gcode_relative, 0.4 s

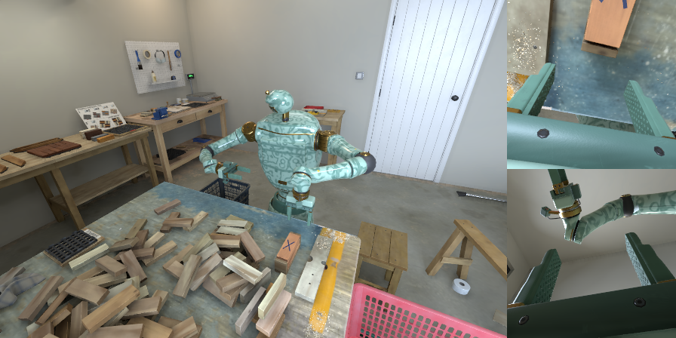R 483 -78 986, 1 100 0, -100 1 0, 72. L 558 239 864, 1 0 -100, 1 -100 0, 77. Base. Camera 1346 472 1511, -78 -45 -44, -48 88 -4

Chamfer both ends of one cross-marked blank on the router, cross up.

M100 (base) 37.6 -0.7 0.2
